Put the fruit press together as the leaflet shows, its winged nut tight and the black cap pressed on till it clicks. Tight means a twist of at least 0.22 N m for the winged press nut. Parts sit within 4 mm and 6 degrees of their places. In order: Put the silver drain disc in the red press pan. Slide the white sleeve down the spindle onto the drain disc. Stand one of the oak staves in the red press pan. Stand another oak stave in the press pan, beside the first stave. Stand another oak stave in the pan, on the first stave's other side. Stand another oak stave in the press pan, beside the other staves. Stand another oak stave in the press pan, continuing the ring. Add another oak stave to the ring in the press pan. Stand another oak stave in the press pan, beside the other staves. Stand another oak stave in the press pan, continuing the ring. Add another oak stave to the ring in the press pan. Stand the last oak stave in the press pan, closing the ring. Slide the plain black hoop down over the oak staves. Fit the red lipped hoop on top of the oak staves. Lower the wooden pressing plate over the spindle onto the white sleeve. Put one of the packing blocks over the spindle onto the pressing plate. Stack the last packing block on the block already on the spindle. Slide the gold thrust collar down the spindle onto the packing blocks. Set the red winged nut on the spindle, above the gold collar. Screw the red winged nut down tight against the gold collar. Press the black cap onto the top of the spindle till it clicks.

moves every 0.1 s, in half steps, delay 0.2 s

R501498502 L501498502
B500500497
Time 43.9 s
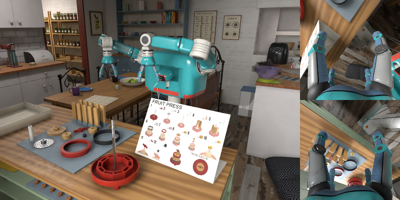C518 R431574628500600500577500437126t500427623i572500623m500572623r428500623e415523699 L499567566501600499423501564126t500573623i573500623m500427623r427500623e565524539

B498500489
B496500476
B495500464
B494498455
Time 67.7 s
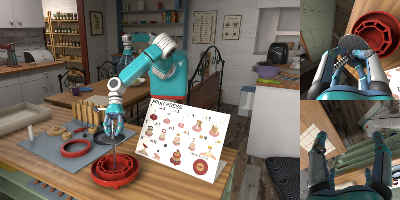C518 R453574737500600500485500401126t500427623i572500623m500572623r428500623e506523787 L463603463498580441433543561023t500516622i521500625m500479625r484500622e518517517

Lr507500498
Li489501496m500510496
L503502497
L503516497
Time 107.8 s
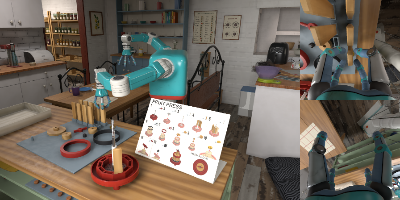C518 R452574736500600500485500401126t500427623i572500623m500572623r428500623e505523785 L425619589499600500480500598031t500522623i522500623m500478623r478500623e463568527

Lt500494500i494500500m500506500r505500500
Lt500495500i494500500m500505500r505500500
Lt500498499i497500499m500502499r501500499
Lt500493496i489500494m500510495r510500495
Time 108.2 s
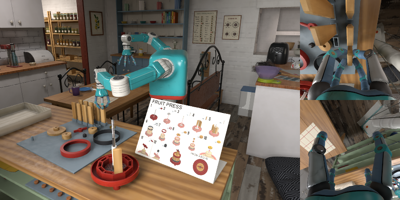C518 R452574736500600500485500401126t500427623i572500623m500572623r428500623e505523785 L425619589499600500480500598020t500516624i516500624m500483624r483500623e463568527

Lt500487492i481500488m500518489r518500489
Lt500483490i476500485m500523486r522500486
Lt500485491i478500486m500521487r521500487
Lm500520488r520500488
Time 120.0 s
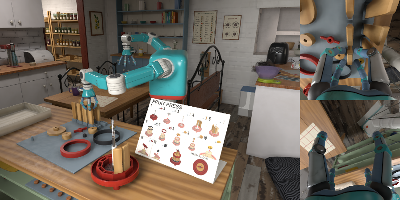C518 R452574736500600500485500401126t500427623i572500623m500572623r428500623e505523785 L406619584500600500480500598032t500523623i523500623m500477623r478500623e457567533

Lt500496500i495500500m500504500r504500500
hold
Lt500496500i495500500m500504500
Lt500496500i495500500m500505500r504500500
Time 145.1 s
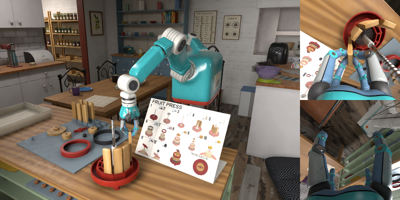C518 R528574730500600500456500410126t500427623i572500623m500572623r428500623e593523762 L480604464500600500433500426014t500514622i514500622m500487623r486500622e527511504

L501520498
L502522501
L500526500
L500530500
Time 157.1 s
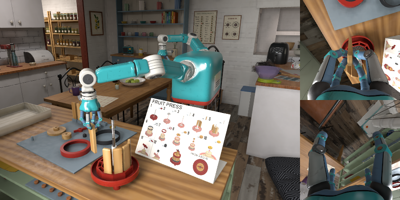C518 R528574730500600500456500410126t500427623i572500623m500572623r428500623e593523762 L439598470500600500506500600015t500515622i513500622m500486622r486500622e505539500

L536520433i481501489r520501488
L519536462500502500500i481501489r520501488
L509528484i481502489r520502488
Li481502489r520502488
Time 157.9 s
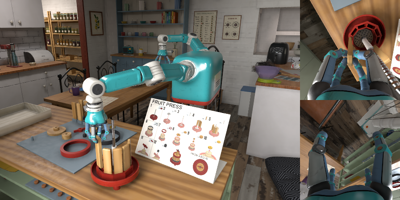C518 R528574730500600500456500410126t500427623i572500623m500572623r428500623e593523762 L448603452500600500510500599015t500515622i513500622m500486622r486500622e504546498

L502498499i481502489r520502488
L507508498502500501500i481502489r520502488
L511518497504500501500i481502489r520502488
L509524498i481502489r520502488
L504526499i481502489r520502488
L502532501i481502489r520502488
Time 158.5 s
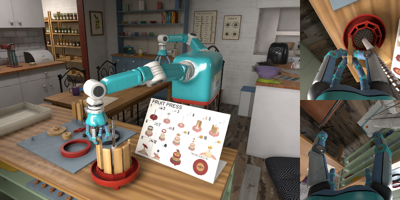C518 R528574730500600500456500410126t500427623i572500623m500572623r428500623e593523762 L449606452499600501510499599015t500515622i513500622m500486622r486500622e505547498

L500532500i481502489m499520488r520502488
L501520498i481502489m499520488r520502488
Li481502489m499520488r520502488
Li481502489m499520488r520502488
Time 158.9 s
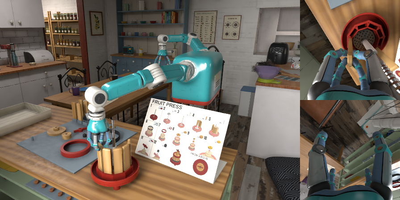C518 R528574730500600500456500410126t500427623i572500623m500572623r428500623e593523762 L450612452499600501510499599015t500515622i513500622m500486622r486500622e505550497

Li481502489m499520488r520502488
Lt500490494i486502492m499515491r515502491
Lt500496499i495501498m500505498r505501498
Lt500501500i501500500m500499500r499500500
Lt500502500i502500500m500498500r498500500
Lt500503500i503500500m500497500r497500500
Lt500504500i504500500m500496500r496500500
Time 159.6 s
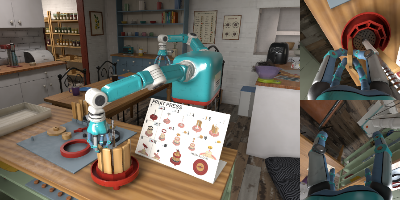C518 R528574730500600500456500410126t500427623i572500623m500572623r428500623e593523762 L450613452499600501510499599018t500516623i515500623m500485623r484500623e505550497

Lt500506500i507500500m500494500r495500500
Lt500504500r495500500
Li504500500r497500500
hold
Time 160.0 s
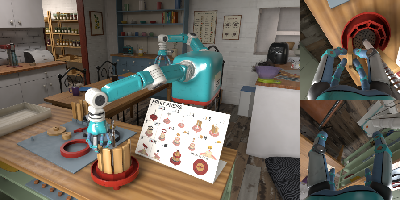C518 R528574730500600500456500410126t500427623i572500623m500572623r428500623e593523762 L450613452499600501510499599026t500520623i519500623m500481623r481500623e505550497

hold
hold
L500494500
L500474500
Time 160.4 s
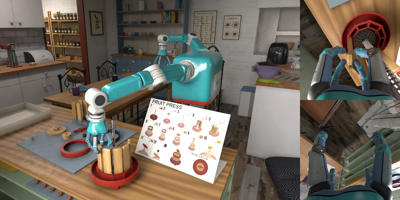C518 R528574730500600500456500410126t500427623i572500623m500572623r428500623e593523762 L450613452499600501510499599031t500523623i523500623m500478623r478500623e505550497

L498450501
L483444516
L465450534500498500500
L451472561500494500500
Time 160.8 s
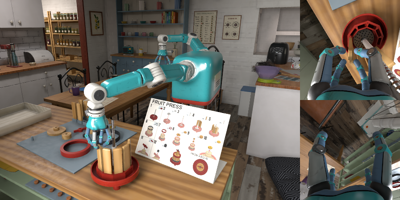C518 R528574730500600500456500410126t500427623i572500623m500572623r428500623e593523762 L449607452499600501510499599031t500523623i523500623m500478623r478500623e505548498

L445492582500494500500
L447500591500494500500
L447500593500494500500
L448502595500494500500
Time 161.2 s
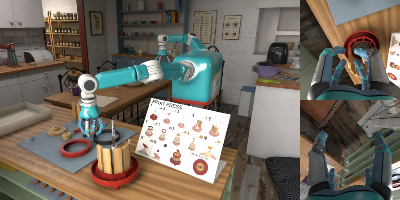C518 R527574730500600500456500410126t500427623i572500623m500572623r428500623e593523762 L440602464499600501507499600031t500523623i523500623m500478623r478500623e503544500

L453502599502494501500
L461500599502494501500
L469500601500494500500
L475502603500494500500
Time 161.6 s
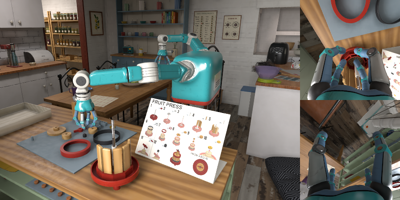C518 R527574730500600500456500410126t500427623i572500623m500572623r428500623e593523762 L427603487500600501502499600031t500523623i523500623m500478623r478500623e499546502

L479502604502494501500
L480500607502494501500
L480500607500492500500
L483502605500492500500
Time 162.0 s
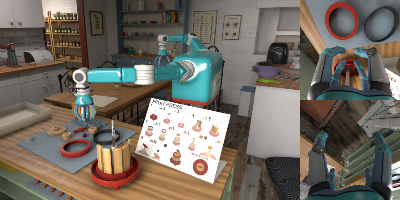C518 R527574730500600500456500410126t500427623i572500623m500572623r428500623e593523762 L422603507500600501498499600031t500523623i523500623m500478623r478500623e495548505

L482502607500494500500
L483500605500494500500
L482500607502494501500
L483502605502494501500
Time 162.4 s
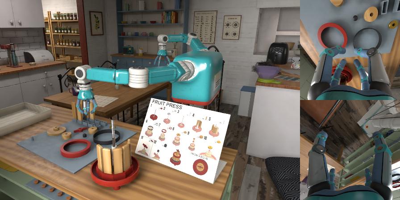C518 R528574730500600500456500410126t500427623i572500623m500572623r428500623e593523762 L417604533500600500493500600031t500523623i523500623m500478623r478500623e488553511

L481502603500494500500
L480500607500494500500
L483500605500494500500
L483502605500494500500
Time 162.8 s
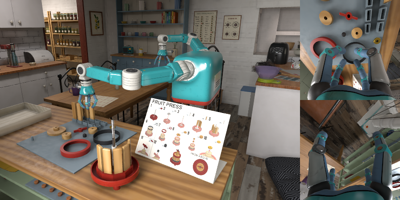C518 R527574730500600500456500410126t500427623i572500623m500572623r428500623e593523762 L412605556500600500488500599031t500523623i523500623m500478623r478500623e478558522

L482500607500494500500
L482500607500494500500
L483500605500494500500
L483502605500494500500
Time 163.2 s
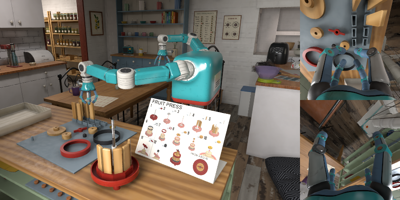C518 R527574730500600500456500410126t500427623i572500623m500572623r428500623e593523762 L408605579500600500483500599031t500523623i523500623m500478623r478500623e470560539

L484506599500494500500
L490520572
L495534540
L498526516
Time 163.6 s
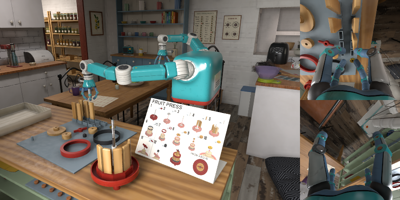C518 R527574730500600500456500410126t500427623i572500623m500572623r428500623e593523762 L404606598501600500479500598031t500523623i523500623m500478623r478500623e465560560

L501508502
hold
hold
hold
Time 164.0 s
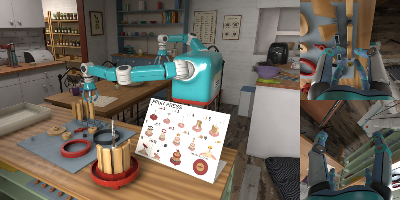C518 R527574730500600500456500410126t500427623i572500623m500572623r428500623e593523762 L403611604500600500479500598031t500523623i523500623m500478623r478500623e465562567

L501498498500498500500
hold
L502504501
L502520501
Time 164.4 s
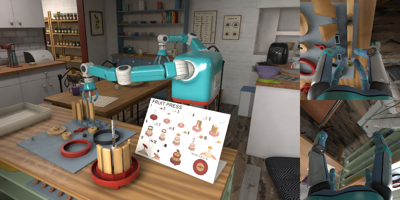C518 R527574730500600500456500410126t500427623i572500623m500572623r428500623e593523762 L403612604500600500478500598031t500523623i523500623m500478623r478500623e465562567

L502530499
L501528496
L501516498
hold
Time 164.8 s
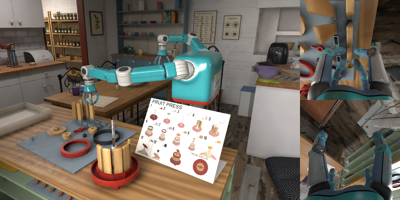C518 R527574730500600500456500410126t500427623i572500623m500572623r428500623e593523762 L403616604500600500478500598031t500523623i523500623m500478623r478500623e465564567

L502498499
L502498499t500497500i497500500m500504500r503500500
Lt500496500i496500500r504500500
Li496500500m500504500
Lt500496500i496500500m500505500r504500500
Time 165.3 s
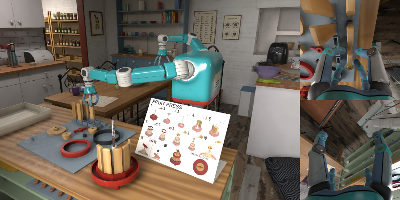C518 R527574730500600500456500410126t500427623i572500623m500572623r428500623e593523762 L403618604500600500478500598031t500522623i523500623m500478623r478500623e465565567

Lt500496500i496500500r504500500
Lt500496500i496500500m500505500r504500500
Lt500496500i495500500m500505500r504500500
Lt500498499i496500498m500505498r504500498
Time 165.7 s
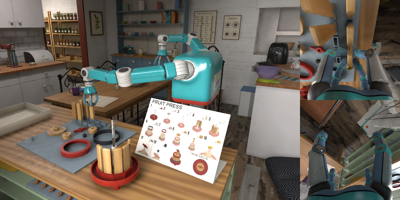C518 R527574730500600500456500410126t500427623i572500623m500572623r428500623e593523762 L403618604500600500478500598020t500517623i518500623m500483623r482500623e465565567

Lt500492496i487500494m500513493r513500494
Lt500487492i480500488m500520487r520500488
Lt500486491i480500487m500521486r521500487
Lt500486492i481500488m500520488
Lt500487493
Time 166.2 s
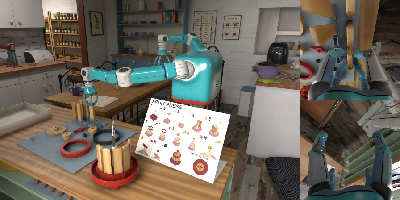C518 R527574730500600500456500410126t500427623i572500623m500572623r428500623e593523762 L403618604500600500478500598015t500515622i514500622m500486622r485500622e465565567

Li482500489
hold
hold
L502492499
L502470499
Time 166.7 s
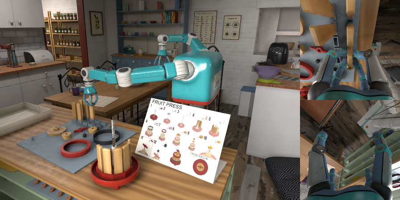C518 R527574730500600500456500410126t500427623i572500623m500572623r428500623e593523762 L403618604500600500478500598014t500514622i514500622m500486622r485500622e465565567

L503446497
L511432482502502501500
L524434461502504501500
L536454431500504500500
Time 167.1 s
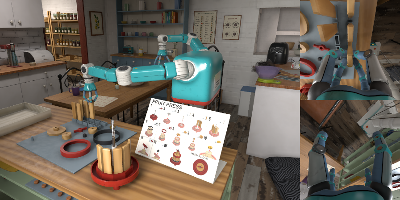C518 R527574730500600500456500410126t500427623i572500623m500572623r428500623e593523762 L403613604500600500478500598014t500514622i514500622m500486622r485500622e465563566

L547476414500506500500
L554488405500506500500
L556488406500506500500
L554488405500508500500
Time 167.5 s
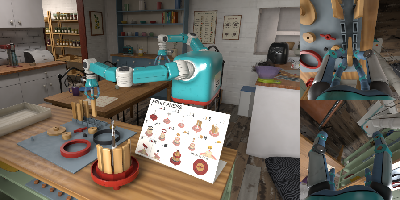C518 R527574730500600500456500410126t500427623i572500623m500572623r428500623e593523762 L412603588500600500482500598014t500514622i514500622m500486622r485500622e467560547

L553490407501508498500
L554490405501508498500
L554488405500506500500
L554488405500506500500
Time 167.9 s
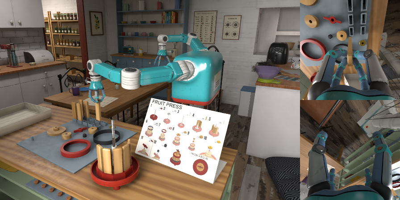C518 R527574730500600500456500410126t500427623i572500623m500572623r428500623e593523762 L423602568500600500488500599014t500514622i514500622m500486622r486500622e477557524

L553488407500506500500
L554488405500508500500
L554488405501508498500
L553488407501506498500
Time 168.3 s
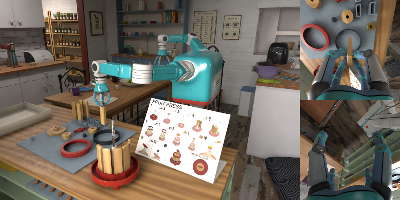C518 R527574730500600500456500410126t500427623i572500623m500572623r428500623e593523762 L435600548499600500492500600014t500514622i514500622m500486622r486500622e492547507

L552490407498506499500
L552490405498508499500
L554490405500508500500
L554490405500506500500
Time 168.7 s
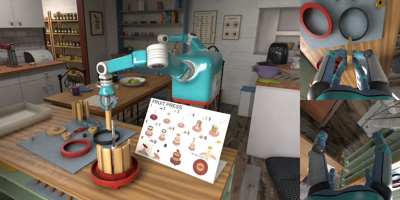C518 R527574730500600500456500410126t500427623i572500623m500572623r428500623e593523762 L447599528500600500497500600014t500514622i514500622m500486622r486500622e509528501

L555490403500506500500
L552492405500508500500
L552494405498508499500
L554496405499508498500
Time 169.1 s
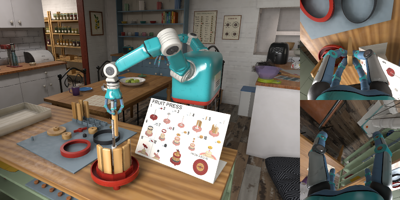C518 R528574730500600500456500410126t500427623i572500623m500572623r428500623e593523762 L457597510500600501501499600014t500514622i514500622m500486622r486500622e522512504

L554498405499506498500i482501490m499519488r520501488
L554500405498506499500i482501490m499519488r520501488
L551504408500508500500i482501490m499519488r520501488
L537522436i482501490m499520488r520501488
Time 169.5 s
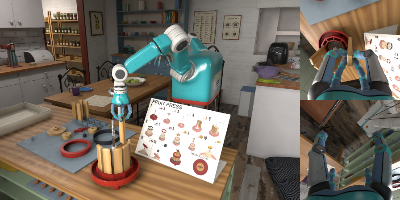C518 R528574730500600500456500410126t500427623i572500623m500572623r428500623e593523762 L470597487500600500507500600014t500514622i514500622m500486622r486500622e530509505

L520538466i482501490m499520488r520501488
L506528487i482501490m499520488r520501488
L501508496i482501490m499519488r520501488
Li482501490m499519488r520501488
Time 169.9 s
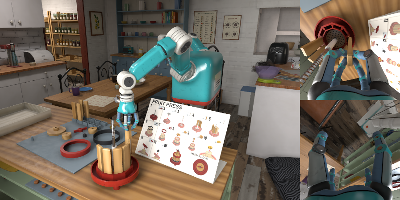C518 R528574730500600500456500410126t500427623i572500623m500572623r428500623e593523762 L477603476500600501510499599014t500514622i514500622m500486622r486500622e532511503

Li482501490m498519488r520501488
Li482501490m498520488r520501488
Li482501490m498520488r520501488
L500498500i482501490m498519488r520501488
L496504491498502499500i482501490m498519488r520501488
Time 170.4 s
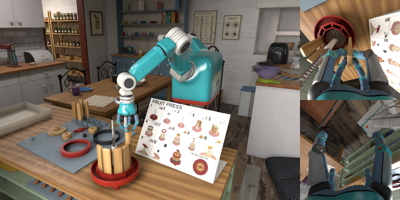C518 R528574730500600500456500410126t500427623i572500623m500572623r428500623e593523762 L477603475500600501510499599014t500514622i514500622m500486622r486500622e532511503

L493512481498504499500i482502490m498519488r520501488
L494518484i482502490m498519488r520501488
L496518493i482502490m498519488r520502488
L501520498i482502490m498519488r520502488
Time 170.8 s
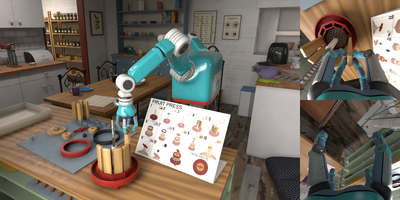C518 R528574730500600500456500410126t500427623i572500623m500572623r428500623e593523762 L476605473501600500512500599014t500514622i514500622m500486622r486500622e530512502

L502524499i482502490m498519488r520502488
L502528499i482502490m498519488r520502488
L500528500i482502490m498519488r520502488
L502516501i482502490m498519488r520502488
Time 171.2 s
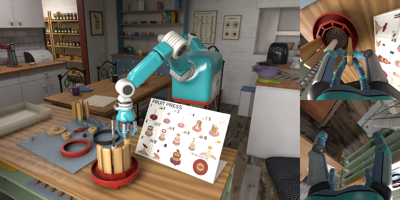C518 R528574730500600500456500410126t500427623i572500623m500572623r428500623e593523762 L476611472500600500512500599014t500514622i514500622m500486622r486500622e528515501

Li482502490m498519488r520502488
L502498501i482502490m498519488r520502488
Li482502490m498519488r520502488
Lt500490495i486501493m498515492r515501492
Lt500497499i495501498m499505498r506501498
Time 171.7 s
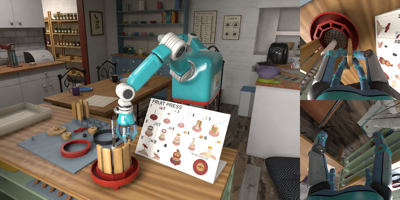C518 R528574730500600500456500410126t500427623i572500623m500572623r428500623e593523762 L476614472500600499512500599014t500514622i514500622m500486622r485500622e526516500

Lt500501500i501500500m500499500r499500500
Lt500502500i502500500m500498500r498500500
Lt500503500i503500500m500497500r497500500
Lt500504500i504500500m500496500r496500500
Lt500505500i506500500m500494500r495500500
Lr495500500
Lr497500500
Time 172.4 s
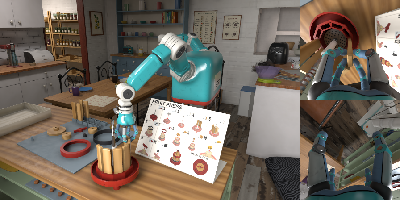C518 R528574730500600500456500410126t500427623i572500623m500572623r428500623e593523762 L476614473500600500512500599023t500519622i518500622m500482623r481500623e526516500

Lt500501501i502500501
hold
hold
L501494498
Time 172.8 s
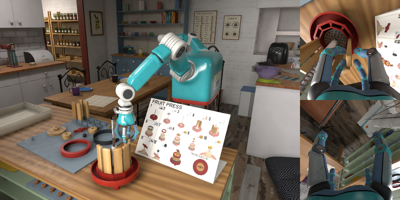C518 R528574730500600500456500410126t500427623i572500623m500572623r428500623e593523762 L476614473500600500512500599031t500522623i523500623m500478623r478500623e526516500

L500472500
L499448502
L495430511
L485420523
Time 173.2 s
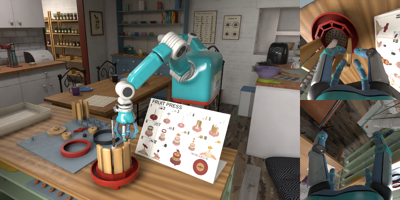C518 R527574730500600500456500410126t500427623i572500623m500572623r428500623e593523762 L476612472501600500512500599031t500522623i523500623m500478623r478500623e527516500

L464418531
L445422534
L434424535
L434428535
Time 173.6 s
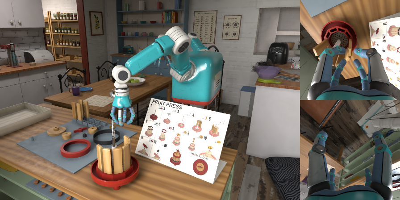C518 R528574730500600500456500410126t500427623i572500623m500572623r428500623e593523762 L470594478500600499512501599031t500522623i523500623m500478623r478500623e531510503

L444438530
L460454522
L478474510
hold
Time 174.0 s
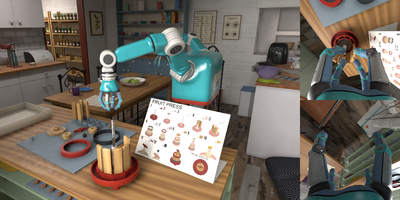C518 R528574730500600500456500410126t500427623i572500623m500572623r428500623e593523762 L457580484501600499512501599031t500522623i523500623m500478623r478500623e526512504

hold
hold
hold
B501500500
B508500498
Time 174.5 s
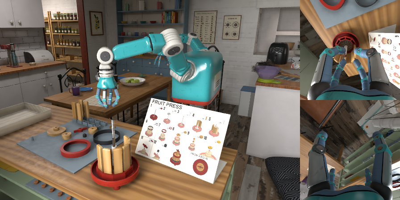C518 R528574730500600500456500410126t500427623i572500623m500572623r428500623e593523762 L455578485501600499512501599031t500522623i523500623m500478623r478500623e524513503

B520500493
B534500488
B546499482
B554499478
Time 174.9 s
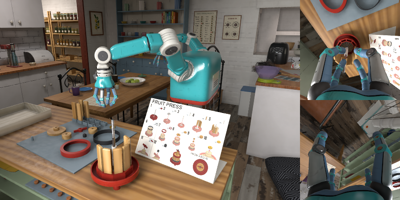C518 R524573733499600500455500411126t500427623i572500623m500572623r428500623e590523764 L450578488500600500513500599031t500522623i523500623m500478623r478500623e520513506

L495498505 B557499478
B557499480
B554498484
L505496497 B546497487
